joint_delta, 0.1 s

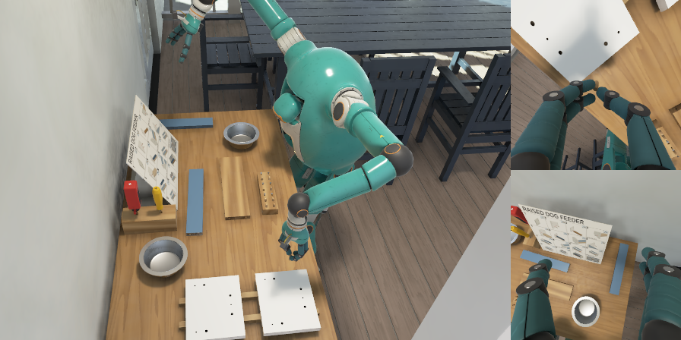R joints 150 83 -113 108 -78 71 -42, 507 -262 474, 56 0 -83, 4 -100 2, 126, tips 0 -75 146, 12 74 147, -12 74 147. L joints 31 104 -42 103 -80 65 -45, 348 521 122, 0 -1 -100, 54 -84 1, 0, tips 0 9 146, 12 -9 148, -12 -8 146. Torso joints 474. Base. Camera 805 1254 1283, -29 -67 -68, -93 36 4

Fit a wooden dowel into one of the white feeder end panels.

R500499500499500500500500t500500500i500500500m500500500 L483503493410544495479499t500498499i500503499m500500500
